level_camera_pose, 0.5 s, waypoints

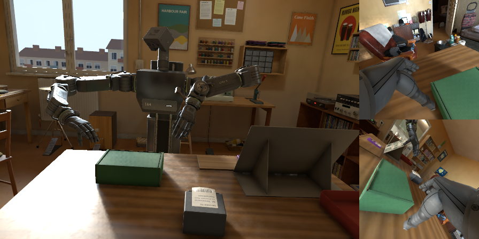R -345 348 918, 36 91 -19, 80 -41 -44, 81, tips 12 -11 103, 18 88 105, 4 90 105, -11 90 102, -23 88 86. L -4 280 907, -50 87 -3, -6 0 100, 81, tips 13 11 103, 17 -89 104, 3 -90 105, -11 -90 102, -24 -88 86. Base. Camera 494, 1 25 97, 100 -6 0
R414587479536591481580459456081t500500500i500500500m500500500r500500500l500500500 L499570477450587497494500600081t500500500i500500500m500500500r500500500l500500500 B500500500

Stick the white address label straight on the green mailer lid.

R414587479536591481580459456029t541593462i504530480m500537483r496528483l491515487 Li500501500
